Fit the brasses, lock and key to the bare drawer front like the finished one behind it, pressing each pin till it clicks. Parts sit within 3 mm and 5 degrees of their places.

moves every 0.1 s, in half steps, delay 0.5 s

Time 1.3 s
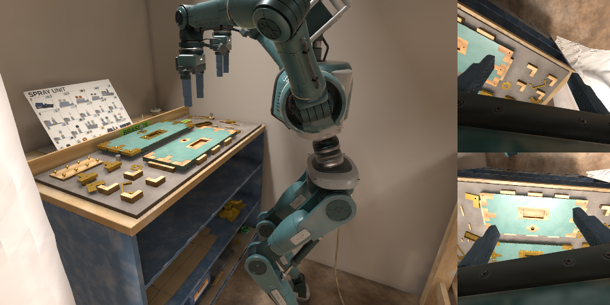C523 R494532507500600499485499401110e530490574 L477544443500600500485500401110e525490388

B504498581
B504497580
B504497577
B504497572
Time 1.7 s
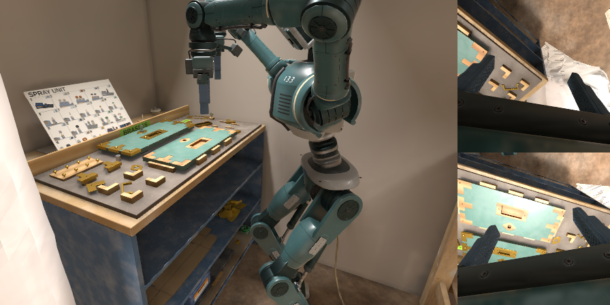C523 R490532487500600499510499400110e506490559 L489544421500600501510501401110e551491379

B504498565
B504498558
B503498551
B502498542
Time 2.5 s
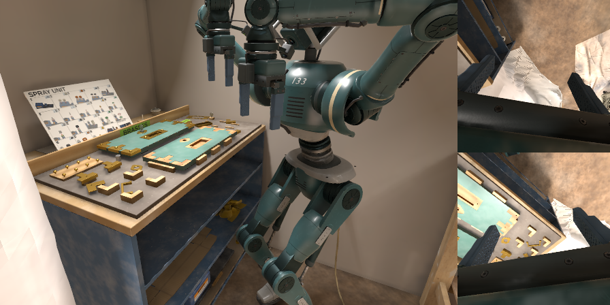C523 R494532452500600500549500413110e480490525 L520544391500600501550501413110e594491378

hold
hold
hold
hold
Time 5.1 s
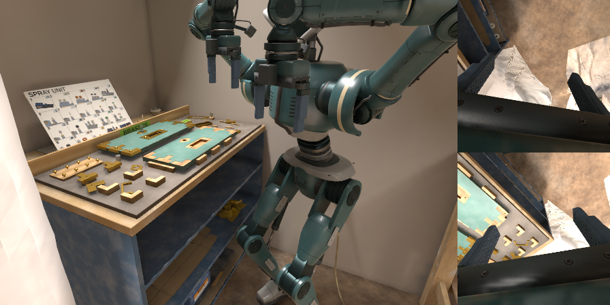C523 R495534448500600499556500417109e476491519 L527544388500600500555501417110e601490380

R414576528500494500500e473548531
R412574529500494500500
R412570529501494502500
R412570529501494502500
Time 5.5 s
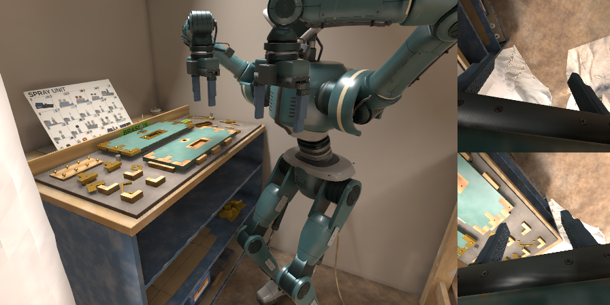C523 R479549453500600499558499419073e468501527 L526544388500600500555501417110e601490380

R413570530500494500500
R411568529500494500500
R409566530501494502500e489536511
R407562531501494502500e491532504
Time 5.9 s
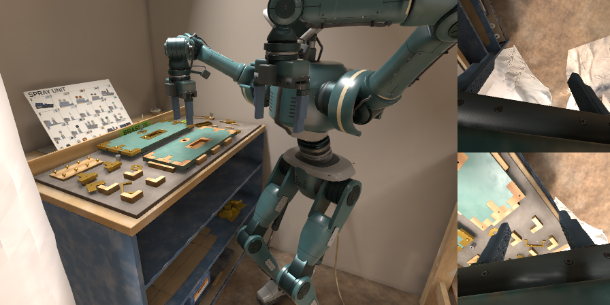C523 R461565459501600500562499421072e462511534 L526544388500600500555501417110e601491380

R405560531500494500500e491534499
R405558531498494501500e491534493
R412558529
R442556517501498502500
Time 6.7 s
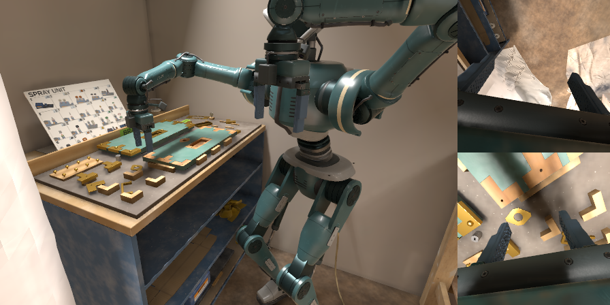C523 R422593472501600500569499427072e456528538 L526544388500600500555500417110e601490380

hold
hold
R496516501500502500500
R494532502500504500500
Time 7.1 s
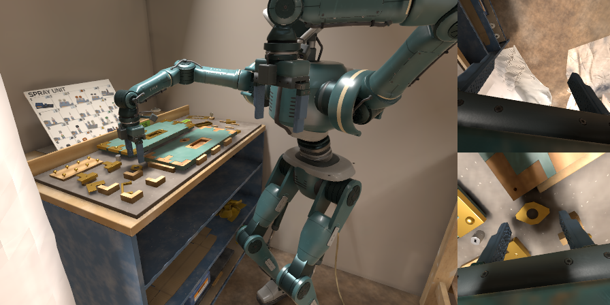C523 R414603475500600500570500428072e455534536 L526544388500600500555501417110e601491380

R496538501
R500532500
R500524500
R500516500
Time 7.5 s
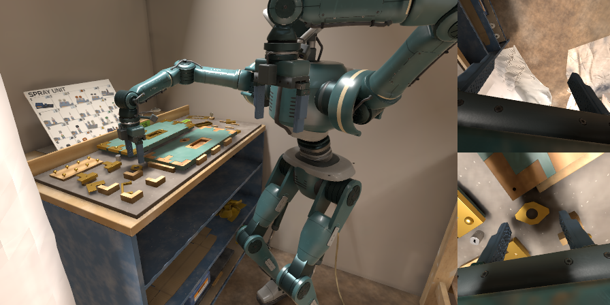C523 R414603475500600500570500428072e455534536 L526544388500600500555500417110e601491380

R500510500
hold
hold
R500502500500500500480
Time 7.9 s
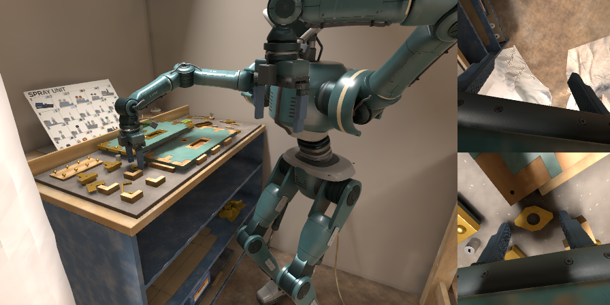C523 R413610475500600500568500427072e455537535 L526544388500600500555500417110e601491380

hold
hold
hold
hold
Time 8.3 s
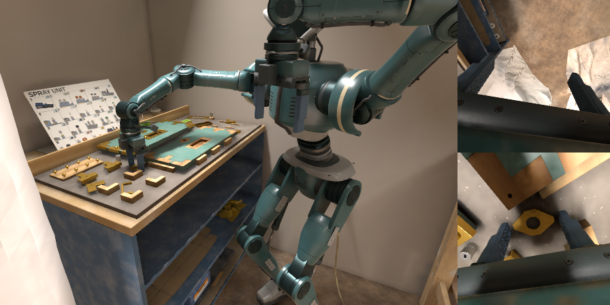C523 R413612475500600500568500427072e454538535 L527544388500600500555500417110e601491380

hold
R501484502
R501464504502502499490
R509440514500512500500
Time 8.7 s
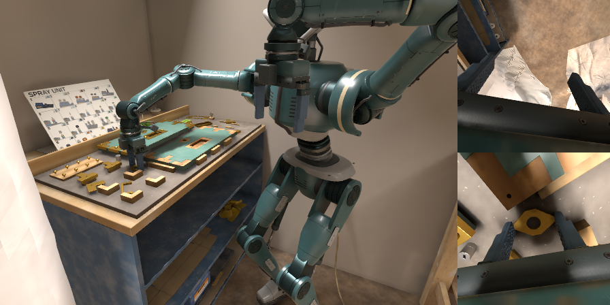C523 R414612475500600500568500427059e454538535 L527544388500600500555500417110e601491380

R523432532500524500500
R539444558500538500500
R552468577499550498500e524474593
R560488586499556498500
R563496588501560497500
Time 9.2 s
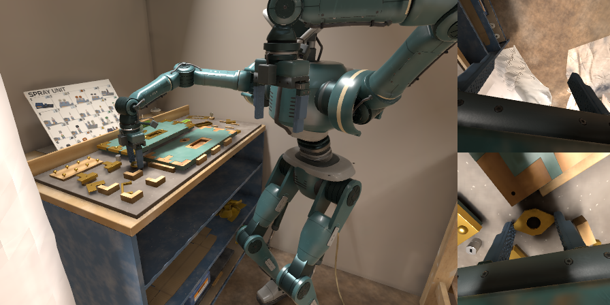C523 R414608476500600500567500426059e455536535 L526544388500600500555500417110e601491380

R563500588502562499500
R563500588502562499500
R561500588500562500500
R562500590499560498500
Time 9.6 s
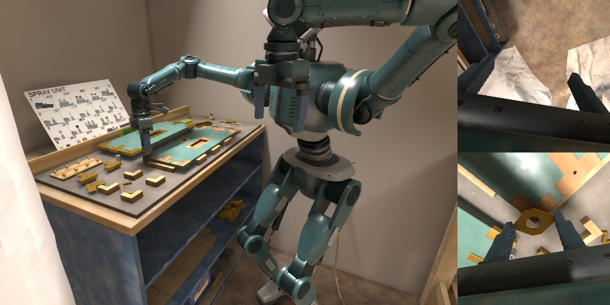C523 R423598489500600499542500409059e458530550 L526544388500600500555501417110e601491380

R562500590501556497500
R559502584502550499500
R545514562502536499500
R527526539500522500500
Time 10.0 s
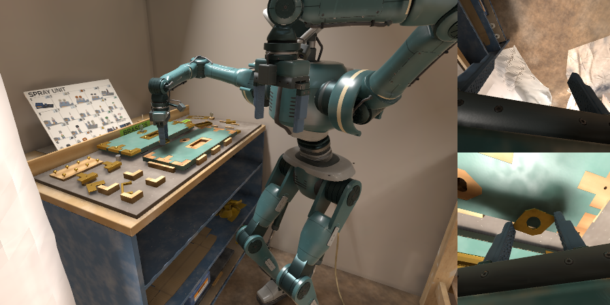C523 R436597507500600500498500400059e467532572 L526544388500600501555501417110e601491380

R511520519500510500500
hold
R500500500
hold
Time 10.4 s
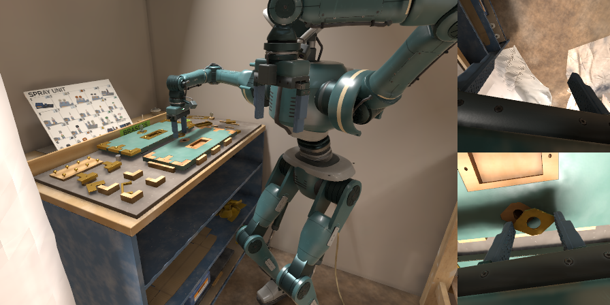C523 R449598525500600500460500408059e482543590 L526544388500600501555501417110e601491380

R500502500
R498508501
R496514500
R496514500
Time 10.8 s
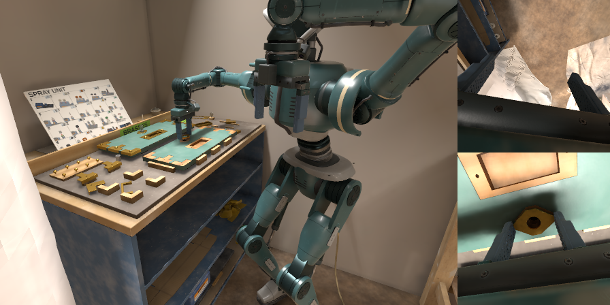C523 R451601529500600500454500411059e488547595 L526544388500600500555501417110e601491380

R498512501
R500508500
R500504500
hold
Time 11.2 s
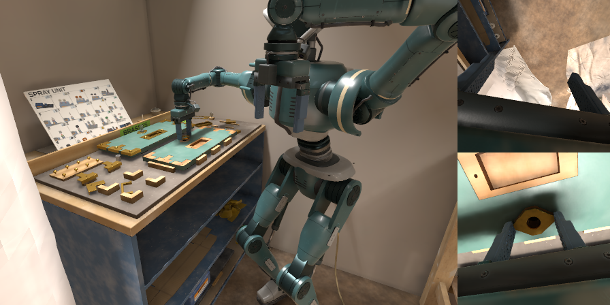C523 R451602529500600500454500411059e488547594 L527544388500600500555500417110e601491380

hold
R500500500500500500510
R500500500500500500505
hold
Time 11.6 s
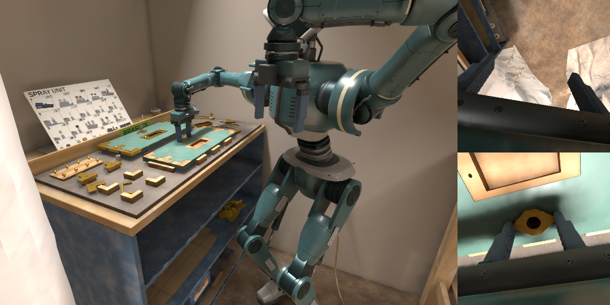C523 R451605529500600500454500411059e487546594 L526544388500600500555500417110e601491380

hold
hold
R501500504
R502500506
R502500506
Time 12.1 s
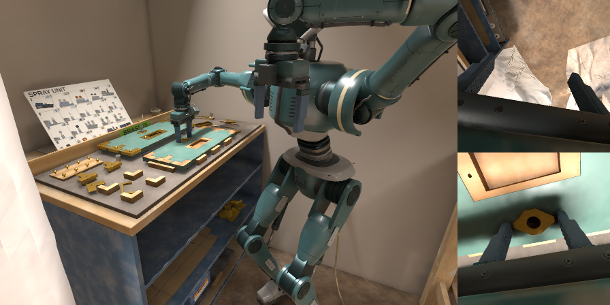C523 R451605529500600500454500411064e487546594 L526544388500600500555500417110e601491380

R501500504
hold
hold
hold
R499500498
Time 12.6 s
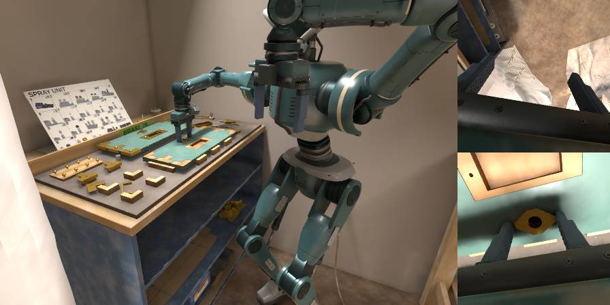C523 R451605529500600500454500411064e488547595 L526544388500600500555500417110e601491380

hold
R499500498
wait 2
R503478514500510500500
R506458532500522500500
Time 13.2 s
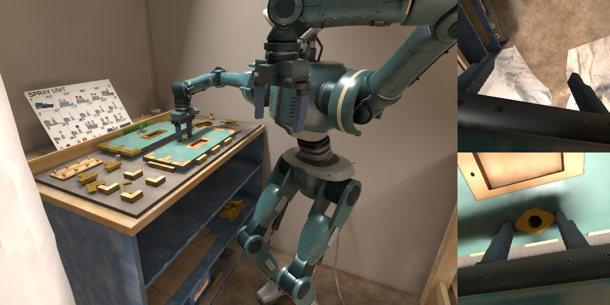C523 R451605530500600500454500411064e488547595 L526544388500600500555500417110e601491380

R511462564500544500500e555544528
R517482592500562500460e579558534
R518496600499572498460e587548533
R518500600501574497460e583524529
R516500594502574499460e580502525
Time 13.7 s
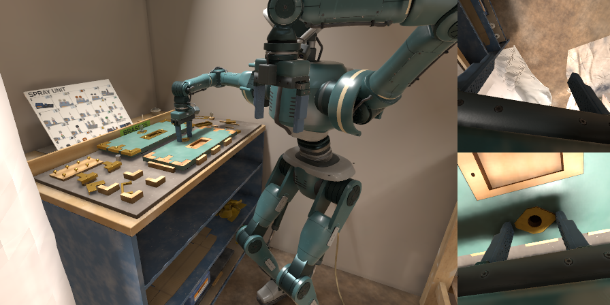C523 R451603530500600500452500412064e489547595 L526544388500600500555500417110e601491380

R517500590502574499466e572484520
R515500591502574499500e571476518
R514500589503572501500e567478513
R516500588503572501500e563486508
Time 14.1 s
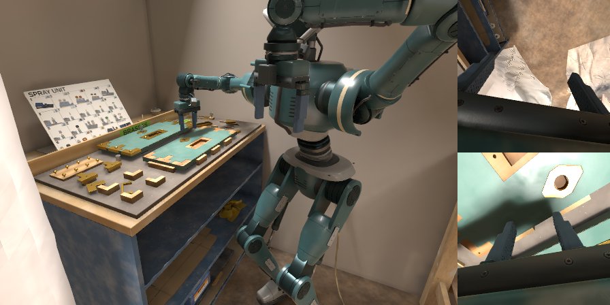C523 R454598547500600499421499439051e504557602 L526544388500600500555500417110e601490380

R516500588500574500500e553492504
R515500592500574500500e553482504
R515500597500572500500
R518500604502572499500
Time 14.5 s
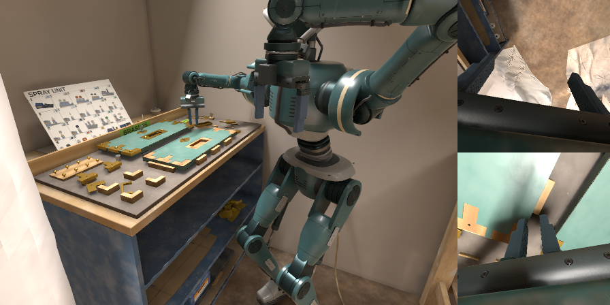C523 R458598567501600499401500489015e520555607 L527544388500600500555501417110e601490380

R518502604502568499500
R514516576502546499500
R507530540501524502500e512512498
R503524514
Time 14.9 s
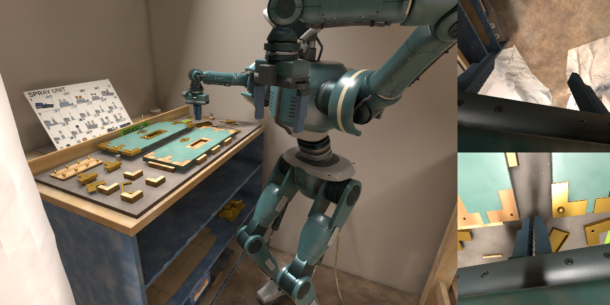C523 R461598586500600499410500543005e532552608 L526544388500600500555500417110e601491380

R501510504
hold
hold
R498518501502502499500
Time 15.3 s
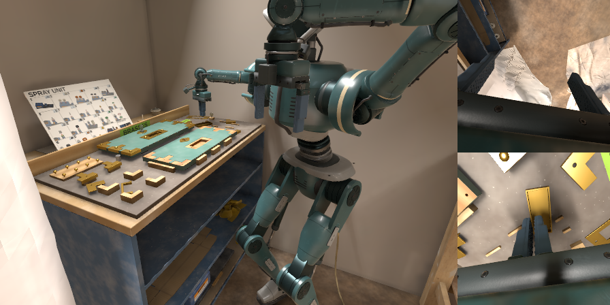C523 R465599607500600499438501579005e539550608 L527544388500600500555501417110e601491380

R496536501
R496538501
R498532501
R500524500500500500500
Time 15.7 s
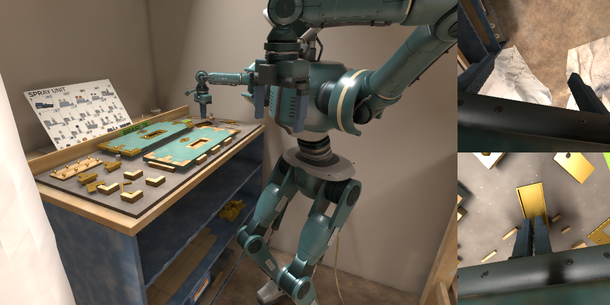C523 R465602609499600500441500581005e540552607 L527544388500600500555500417110e601490380

R500516500
R500508500e497510499
R500504500500500500513
hold
